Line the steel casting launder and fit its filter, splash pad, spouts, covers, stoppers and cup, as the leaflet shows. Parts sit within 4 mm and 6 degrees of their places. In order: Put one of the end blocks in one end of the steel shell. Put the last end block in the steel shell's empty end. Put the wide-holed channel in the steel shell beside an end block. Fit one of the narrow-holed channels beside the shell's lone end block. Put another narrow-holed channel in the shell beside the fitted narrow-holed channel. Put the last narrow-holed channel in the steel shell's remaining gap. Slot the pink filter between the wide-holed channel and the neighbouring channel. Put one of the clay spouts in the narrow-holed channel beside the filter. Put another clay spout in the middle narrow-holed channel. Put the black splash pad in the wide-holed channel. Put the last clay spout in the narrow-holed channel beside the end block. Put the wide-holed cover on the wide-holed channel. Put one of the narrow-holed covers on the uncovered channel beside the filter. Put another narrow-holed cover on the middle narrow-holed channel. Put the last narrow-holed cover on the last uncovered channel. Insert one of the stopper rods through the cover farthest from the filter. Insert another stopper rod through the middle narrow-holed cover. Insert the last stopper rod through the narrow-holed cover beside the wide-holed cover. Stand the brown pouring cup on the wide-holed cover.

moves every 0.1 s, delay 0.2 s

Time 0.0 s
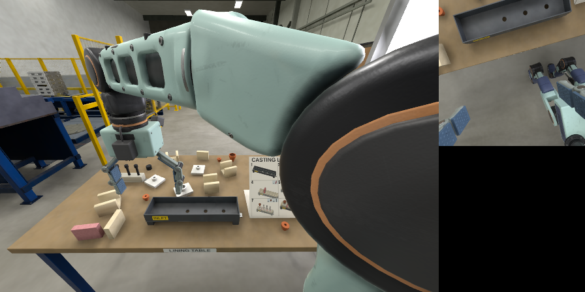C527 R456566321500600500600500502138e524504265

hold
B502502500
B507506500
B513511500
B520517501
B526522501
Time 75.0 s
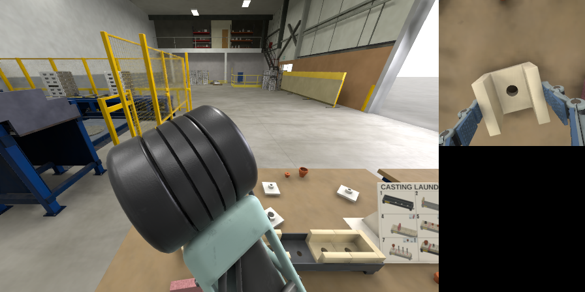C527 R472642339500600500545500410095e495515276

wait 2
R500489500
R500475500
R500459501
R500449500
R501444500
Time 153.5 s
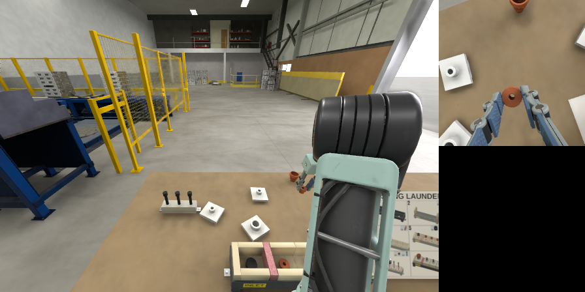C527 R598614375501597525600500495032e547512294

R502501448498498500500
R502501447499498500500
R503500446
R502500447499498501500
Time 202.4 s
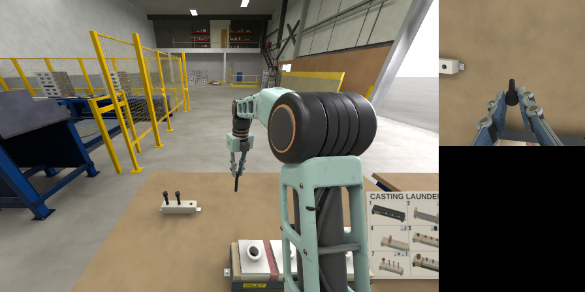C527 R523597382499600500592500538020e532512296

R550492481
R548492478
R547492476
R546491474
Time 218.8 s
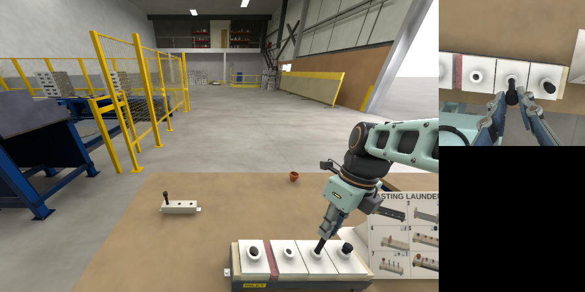C527 R579596315502600499592499539020e540504239

R500523500
R500525500
R501524500500500500500
R501521500
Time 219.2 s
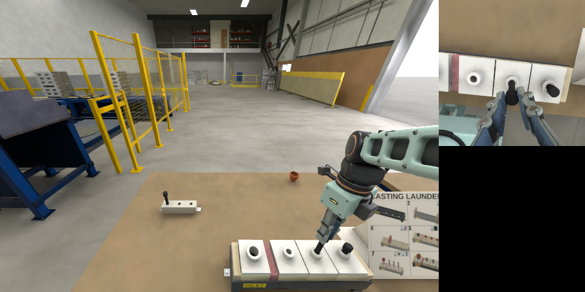C527 R579601315501600499592499538020e540504241

R500517500
R500511500
R500508500
R500507500
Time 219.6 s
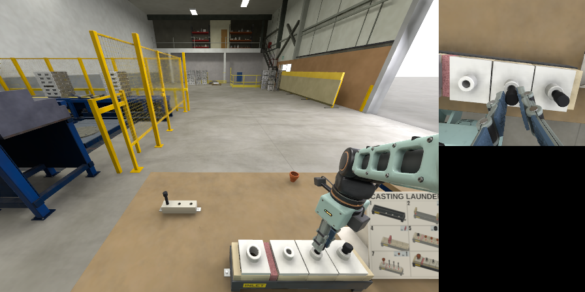C527 R579612315501600499592499538020e540503246

hold
R500502500
hold
hold
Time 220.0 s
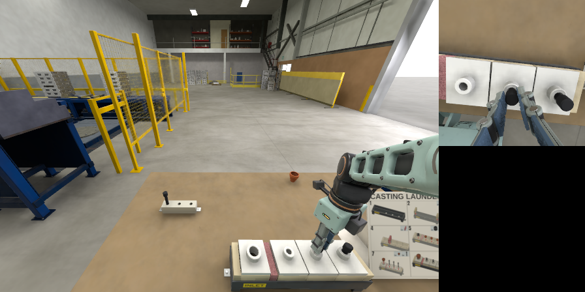C527 R579614315501600499592499539020e541503248

R500500500
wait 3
R500500500500500500513
hold
hold
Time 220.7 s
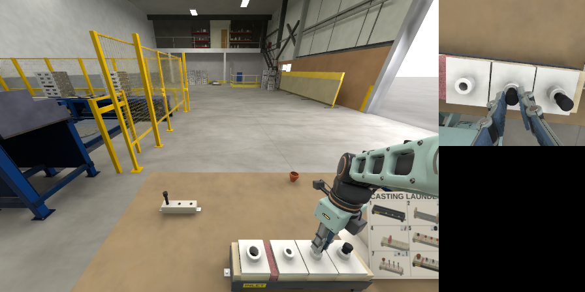C527 R579614315501600499592499539020e541503247

hold
hold
hold
R500489500
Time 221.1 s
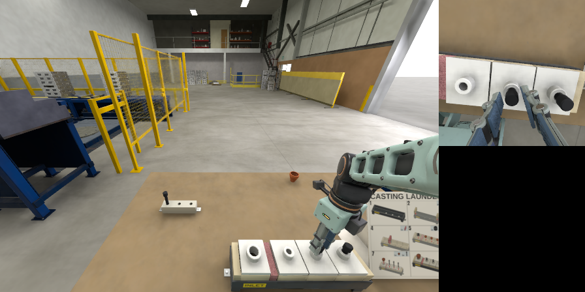C527 R579614315501600499592499539033e541503247

R497478501500500500510
R485471507
R471471514
R460478519
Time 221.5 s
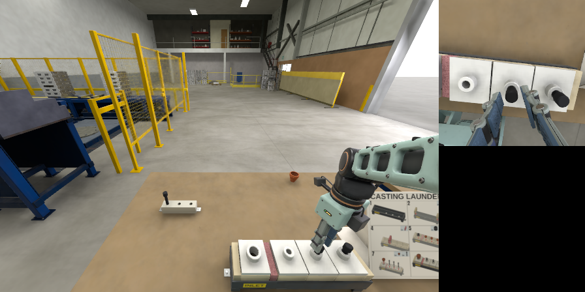C527 R579611315501600499592499538033e540503244

R453488521
R451497523
R451501524
R451502524
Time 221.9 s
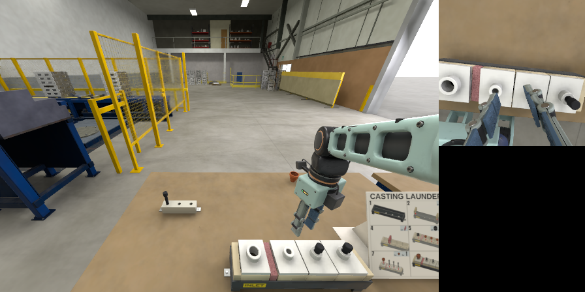C527 R563600323502600499592498538043e540504242

R450502523
R450503523
R451503523
R452503523
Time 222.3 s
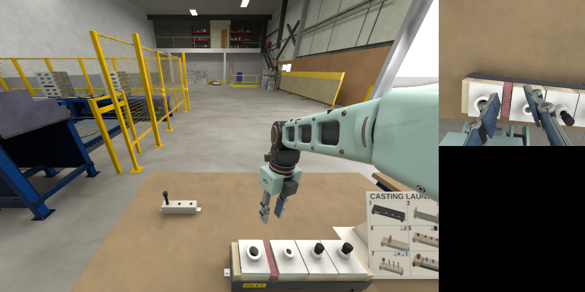C527 R541600332502600499592498538043e539503249

R451503523
R451503523
R451503524
R451503524
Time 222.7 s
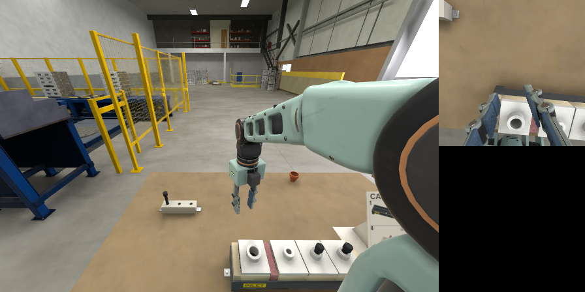C527 R520602342502600499592499538043e535503261

R451503523501500502500
R451503523
R452502523
R452503524
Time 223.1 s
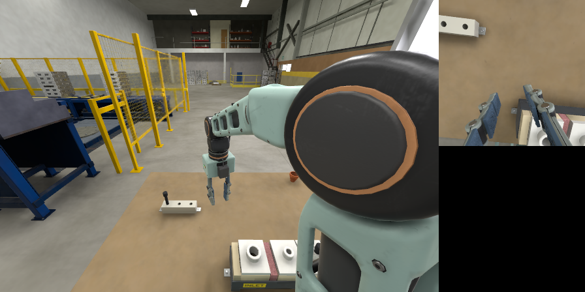C527 R498603352501600499592499538043e528505275

R451503524
R452503523
R452503523
R450503523
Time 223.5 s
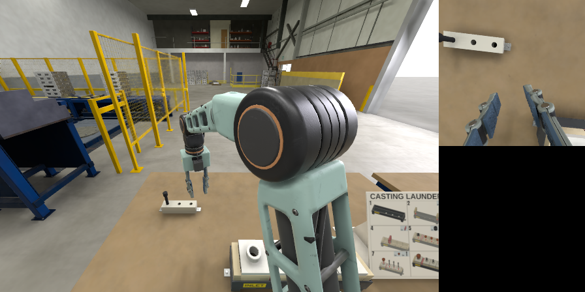C527 R477604362501600499592500538043e519511289

R450504523
R451507523
R453511523
R457517521
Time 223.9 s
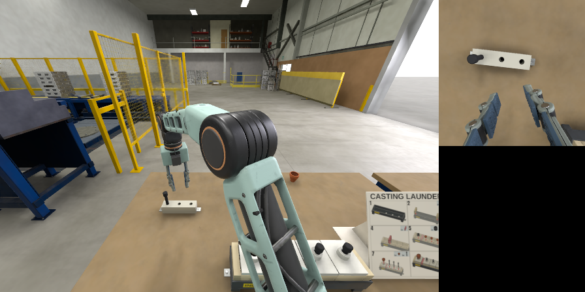C527 R455605371501600499592500538043e507522302

R464522517
R477523511
R490519506
R498509503
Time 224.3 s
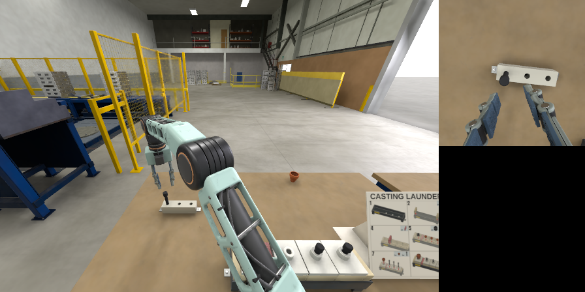C527 R437612380501600499592500538043e493539313

R500502501
R500500500
hold
R500501500
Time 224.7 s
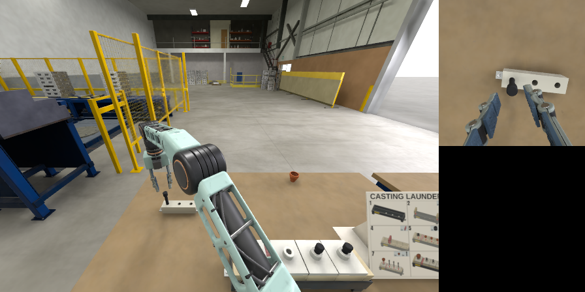C527 R434617381500600499592500538043e491542315

R500506500
R501512499
R501517499
R500518500501500500490
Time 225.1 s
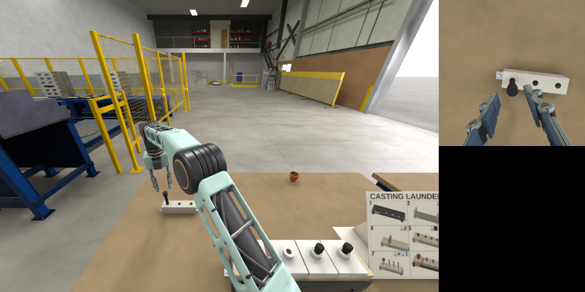C527 R434618381500600500592500538043e491542315

R500516500
R500511500
R500505500
hold
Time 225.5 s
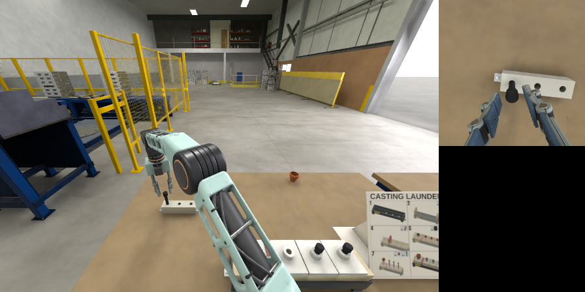C527 R434626381500600500592500538035e491542315

R500500500
R500500500500500500478
hold
hold
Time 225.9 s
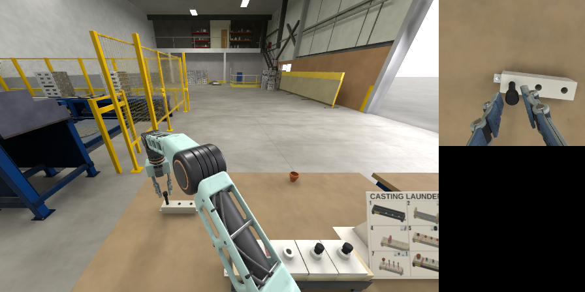C527 R434627381500600500592500538033e491542315

hold
hold
hold
hold
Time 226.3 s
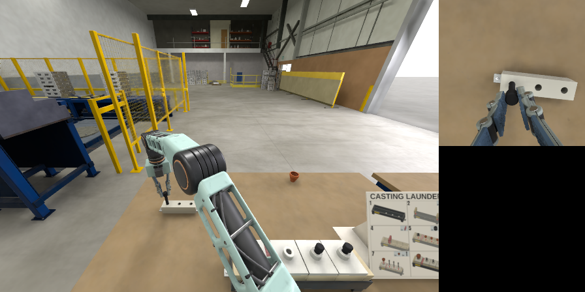C527 R434627381500600500592500538020e491542315

hold
R500487500
R501473500
R507460496
R515456491
R528461484
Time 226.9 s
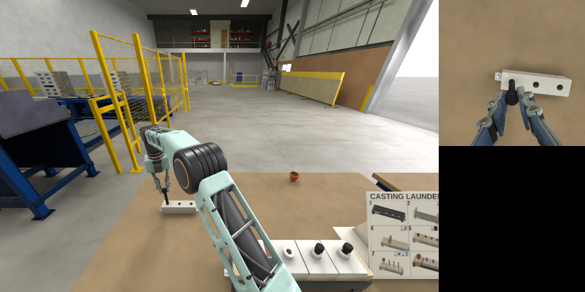C527 R435619381500600501592500538020e491541314

R539470478
R545480475
R547485474
R548488474
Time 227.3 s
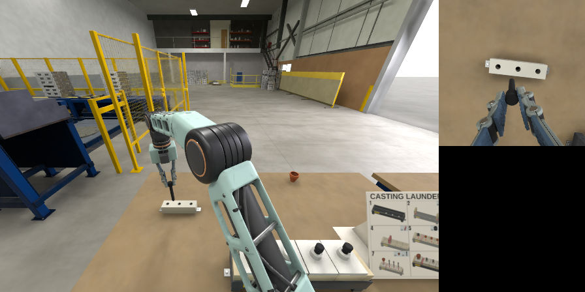C527 R448604373499600501592500538020e501527306

R549488473
R549489473
R548489473
R549490473
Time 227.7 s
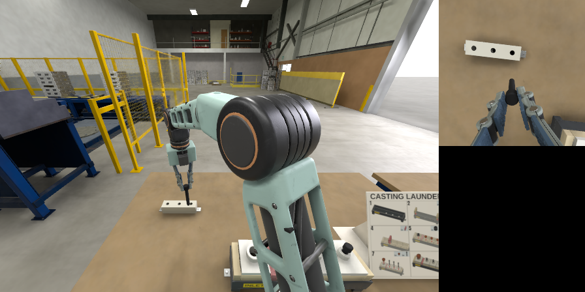C527 R469599362499600501592500538020e515513291

R548490473
R548489473
R548489474
R549489474
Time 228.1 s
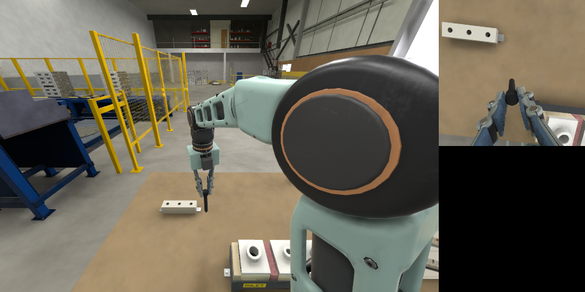C527 R488595352500600501592500538020e527505274

R549489473
R548489473
R548489473
R548489474
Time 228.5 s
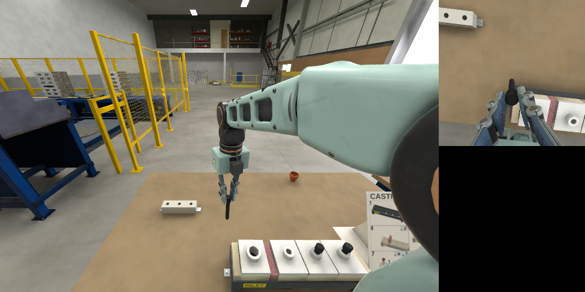C527 R511590339500600501592500538020e535503257

R549490475e512504470
R551491483
R553492489
R551496485
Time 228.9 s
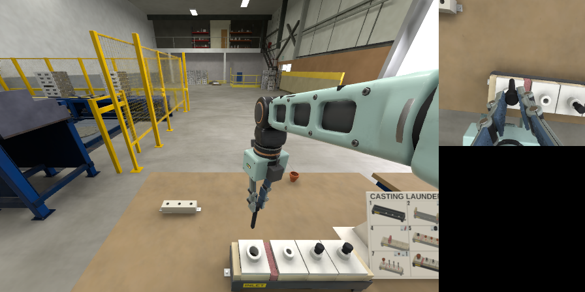C527 R532586328500600501592500538020e541504242

R544500475
R532507472500500499500
R521512476
R511514486
